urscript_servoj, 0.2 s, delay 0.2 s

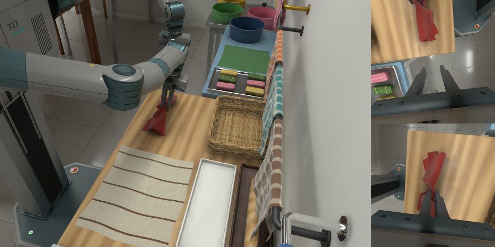R joints 80 -9 -99 76 92 -81 -5, 494 191 877, -17 0 -99, 99 0 -17, 11. L joints 101 72 -118 121 84 -73 -40, 471 414 927, 1 0 -100, -100 0 -1, 44. Torso joints 754. Base. Camera 779 -694 1616, -16 73 -67, 97 24 3
servoj([1.3998, -0.1540, -1.7244, 1.3317, 1.6052, -1.4149, -0.0845]) # right
rq_move(233) # right
servoj([1.7695, 1.2504, -2.0559, 2.1196, 1.4606, -1.2776, -0.7043]) # left
rq_move(167) # left
set_torso([0.754])
set_base([0.000, 0.000, 0.0000])

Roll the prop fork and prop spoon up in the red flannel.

servoj([1.3728, -0.1653, -1.7483, 1.3206, 1.5669, -1.3917, -0.0769]) # right
rq_move(238) # right
set_base([0.000, 0.000, -0.0003])
